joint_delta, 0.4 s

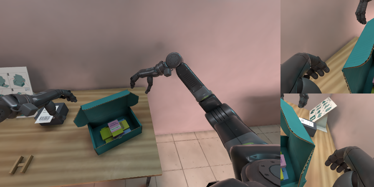R joints 48 39 -25 86 87 -77 -27, 531 -192 198, -2 32 -95, 57 78 25, 65, tips 15 7 125, 21 87 125, 4 87 125, -13 88 121, -28 89 109. L joints 66 57 -61 116 70 -52 28, 481 142 228, 11 -28 -95, -82 51 -24, 66, tips 15 -6 124, 21 -87 126, 4 -87 125, -12 -88 122, -28 -90 109. Torso joints 333. Base. Camera 79 -27 611, 69 -25 -68, -34 -94 1

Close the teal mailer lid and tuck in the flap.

R498469475529459528543501t500499500i500500500m500500500r500500500l500501500 L456493485473510556436501t500500500i500500500m500500500r500500500l500500500 B500500500
